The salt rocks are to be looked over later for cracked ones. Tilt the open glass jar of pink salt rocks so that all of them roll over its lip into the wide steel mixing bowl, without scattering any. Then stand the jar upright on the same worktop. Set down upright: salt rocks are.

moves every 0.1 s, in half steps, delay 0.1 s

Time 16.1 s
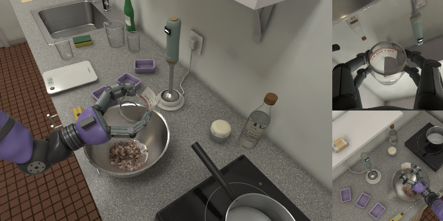C548 R484595340585486550449457575058t519463646i518537646m482540646r482460646e392531303

R530482520550500550500
R530486520550504550500e523464460
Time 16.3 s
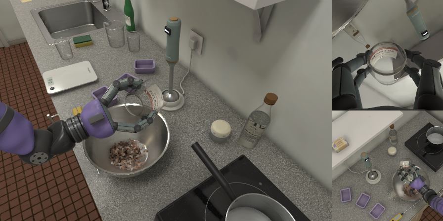C548 R488593342587494549460435564058t519463646i518537646m482540646r482460646e396525297

R532488520551508548500
R532488522551510546500
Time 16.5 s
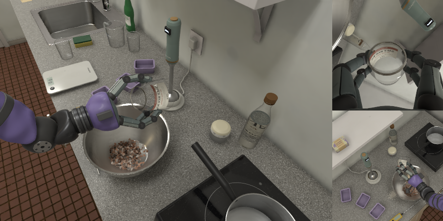C548 R491592345588502547475417550058t519463646i518537646m482540646r482460646e399521293

R532492520551514546500
R532494520551518544500
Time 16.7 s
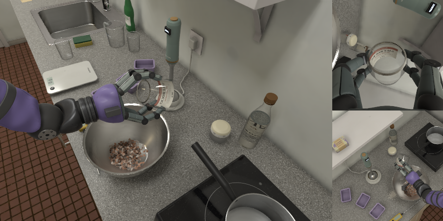C548 R495591347590509543494406533058t519463646i518537646m482540646r482460646e402518289

R530494522551520542500
R532498522552524540500
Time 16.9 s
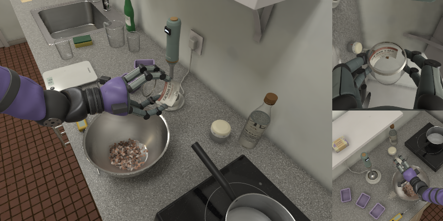C548 R499591349591516539512402513058t519463646i518537646m482540646r482460646e404517287

R532498522552528538500
R530500522552530536500
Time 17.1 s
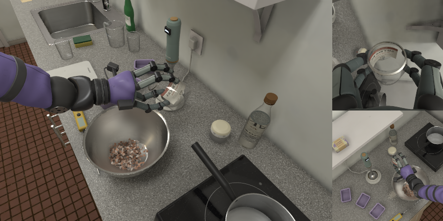C548 R502591352591524534528404491058t519463646i518537646m482540646r482460646e407517286

R530502520552530534500
R530504520553534532500
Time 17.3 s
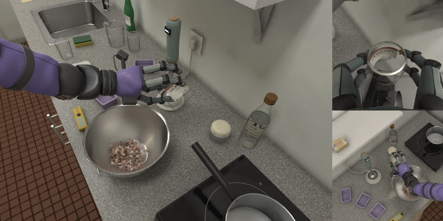C548 R506592354591530528539414468058t519463646i518537646m482540646r482460646e409518287

R530504522551536528500
R527506523551538526500
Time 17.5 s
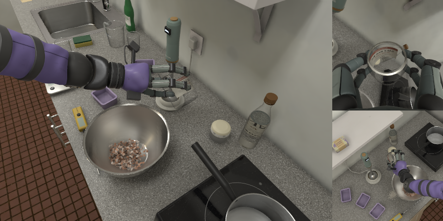C548 R509592356590536523543427446058t519463646i518537646m482540646r482460646e412520288

R528510521551540524500
R528512519552544522500
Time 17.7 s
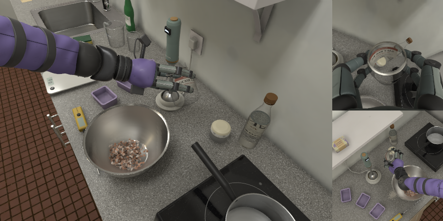C548 R512593359589542517539445427058t519463646i518537646m482540646r482460646e415523289

R528516521550546520500
R527522523548546516500
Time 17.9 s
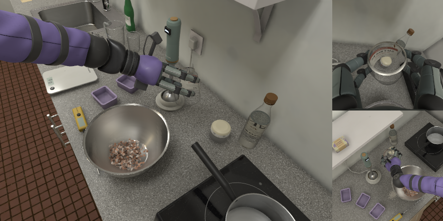C548 R515595361588547510529464411057t519463646i518537646m482540646r482460646e419527292

R527528523547546512500
R527536523537542507500
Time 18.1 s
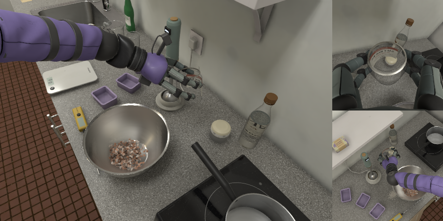C548 R518599363586551503514483402057t519463646i518537646m482540646r482460646e423534295

R525546523528534501500
R521564523516522498500
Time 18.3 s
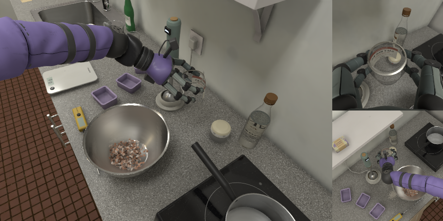C548 R522604366585553496498496400057t519463646i518537646m482540646r482460646e426543299

R518578520504512498500
R510578513
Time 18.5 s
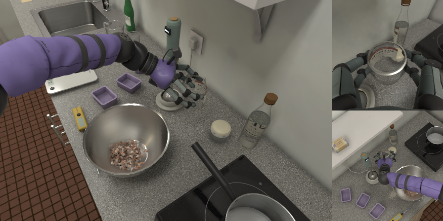C548 R524612368584553492491501400057t519463646i518537646m482540646r482460646e429554303

R505572509
R502562504
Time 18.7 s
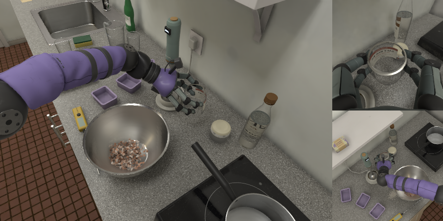C548 R525621369584553491489500401057t519463646i518537646m482540646r482460646e431564306

R500560504
R500544502
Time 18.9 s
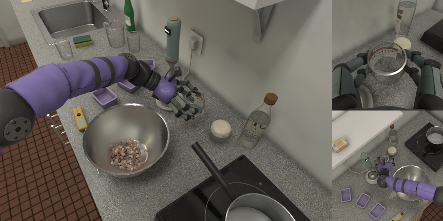C548 R525628370584553491490500401057t519463646i518537646m482540646r482460646e431569307

R498532500
R498522500
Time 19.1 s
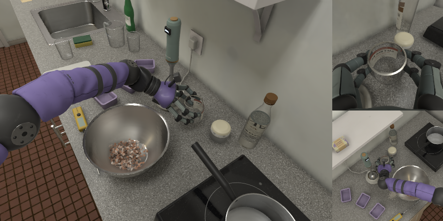C548 R525633370585553491490500401057t519463646i518537646m482540646r482460646e431573307

R498514500
R500506500
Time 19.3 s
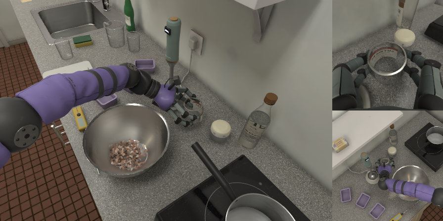C548 R525635370585553491490500401057t519463646i518537646m482540646r482460646e431575307

hold
hold
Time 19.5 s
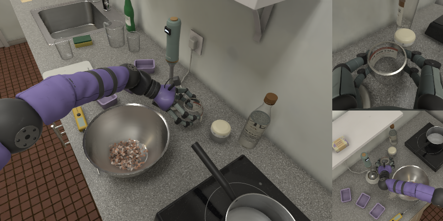C548 R525635370585553492490500400058t519463646i518537646m482540646r482460646e431576307

hold
R500498500
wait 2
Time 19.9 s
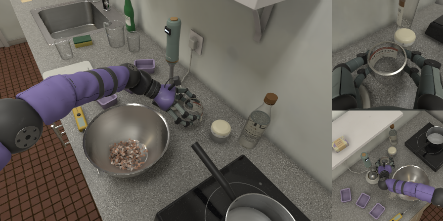C548 R525635370584553492490500400057t519463646i518537646m482540646r482460646e432576307

hold
R500500500t500517497i500474494m500473495r500527495
Rt500503500i500495500m500495500r500505500
Rt500499500i500501500m500501500r500499500
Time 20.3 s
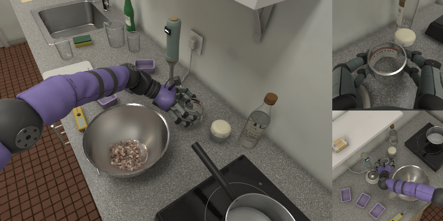C548 R525635370584553492490500400058t519463646i518537646m482540647r482459646e432576307

Rt500499500i500501500m500501500r500499500
Rt500499500i500501500m500501500r500498500
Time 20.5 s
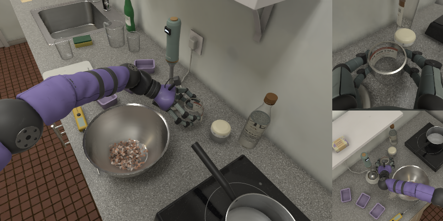C548 R525635370584553492490500401062t519461646i518539647m482542647r482458646e432576307

Rt500498500i500501500m500501500r500498500
Rt500492500i500508500m500507500r500493500
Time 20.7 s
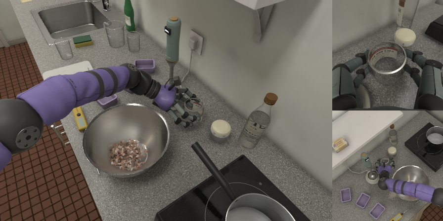C548 R525635370584553492490500401064t519460646i518540647m482543647r482457646e432576307

Rt499486500i500513500m500512500r500489500
Rt499489500i500511500m500509500r500492500
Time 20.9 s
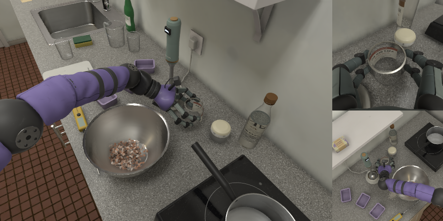C548 R525635370584553492490500401072t519456646i518544647m482546647r482454646e432576307

Rt499495500i500506500m500504500r500497500
hold
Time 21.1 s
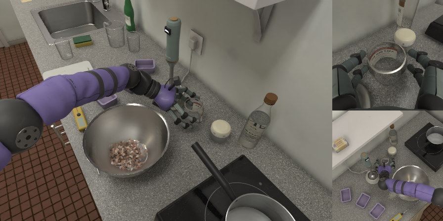C548 R525635370585553492490500401088t518448646i518551647m482553647r482448646e432576307

Rt500501500m500499500
R500498500t500497500i500503500m500502500r500497500
R498494500i500504500m500503500
R496484498
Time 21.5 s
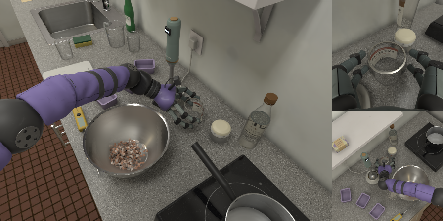C548 R525635370585553492490500401090t518447646i518553647m482553647r482447647e432576307

R494468497r500498500
R494454497
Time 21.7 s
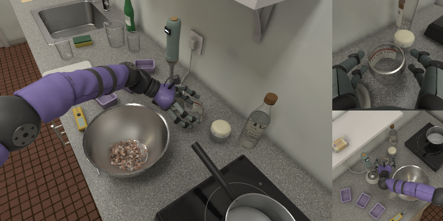C548 R525633370585553492490500401094t518445646i518555647m482555647r482445647e431574307

R491440495
R487430490t500496500i500503500m500504500r500496500
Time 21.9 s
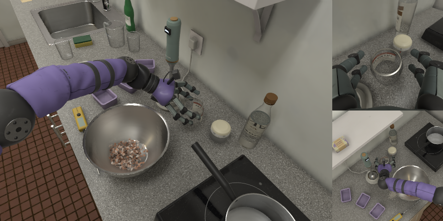C548 R524627369585553492490500400095t518445646i518555647m482555647r482445647e431570307

R484424484t500491500i500509500m500509500r500491500
R481426478t500488501i500514500m500514500r500486500
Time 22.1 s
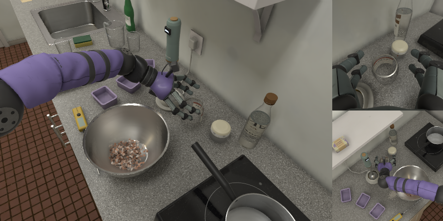C548 R522619368585553492490500400098t518443647i518557647m482557647r482443647e430562305

R477434471t500487501i500516500m500515500r500485500
R476444469
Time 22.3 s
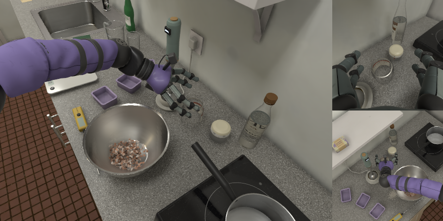C548 R520611365585553492490500400116t518434647i518566647m482566647r482434647e428553303

R478458469t500494500
R481472474t500497499m500501500
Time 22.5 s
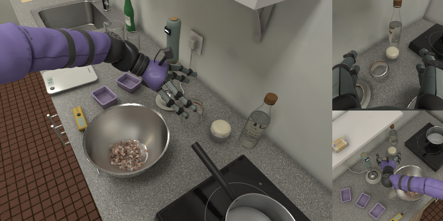C548 R517605362585553492490500400126t518428647i518574647m482574647r482426647e426545300

R486484482e483472492
R493490489
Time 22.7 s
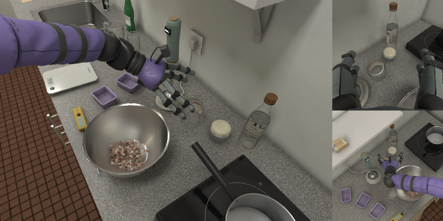C548 R515603359585553492490500400126t518426647i518575647m482574647r482426647e425539298

hold
R500500498
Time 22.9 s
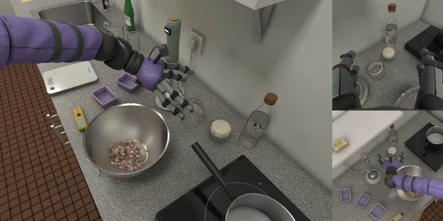C548 R515602358585553492490500400126t518426647i518575647m482574647r482426647e423537297

hold
hold
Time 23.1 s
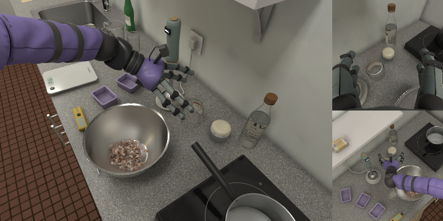C548 R515602358585553492490500400126t518426647i518574647m482574647r482426647e423537297

hold
hold
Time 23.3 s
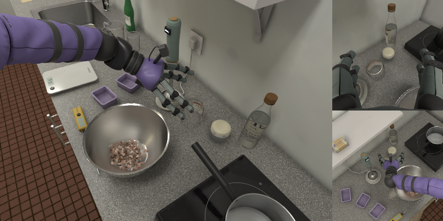C548 R515602358585553492490500400126t518426647i518574647m482574647r482426647e423537297

hold
hold
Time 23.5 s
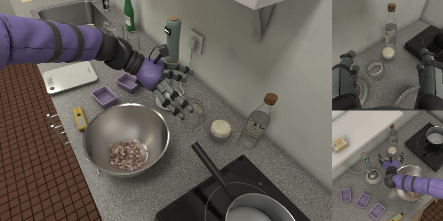C548 R515602358585553492490500400126t518426647i518574647m482574647r482426647e423537297

hold
hold
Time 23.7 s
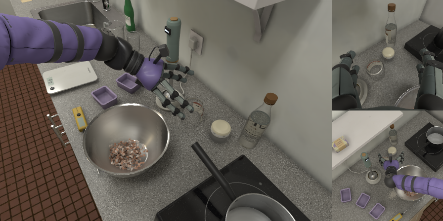C548 R515602358585553492490500400126t518426647i518574647m482574647r482426647e423537297

hold
hold
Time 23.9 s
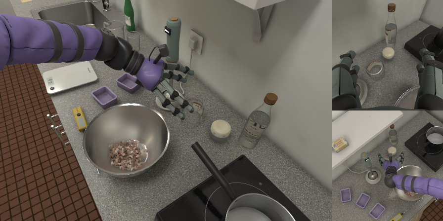C548 R515602358585553492490500400126t518426647i518574647m482574647r482426647e423537297

done
